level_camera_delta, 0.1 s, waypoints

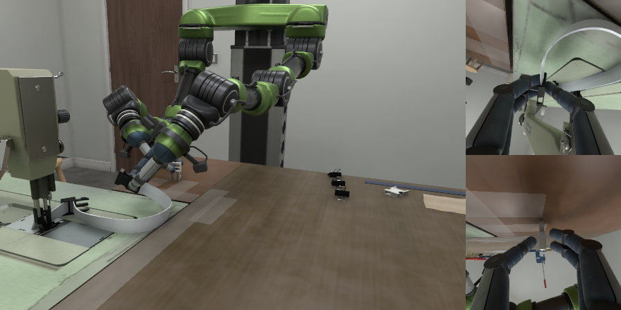R -147 240 837, 75 64 -15, 20 1 98, 20, tips 0 -20 146, 12 18 146, -12 18 146. L -187 222 649, -66 73 15, -6 15 -99, 1, tips 0 8 144, 12 -8 146, -12 -13 147. Camera 280, 1 24 97, 100 -3 0

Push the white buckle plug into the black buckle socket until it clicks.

R499499500500500500490t500506500i500496500m500496500 L500500500499500500499t500481490i500515492m500519492
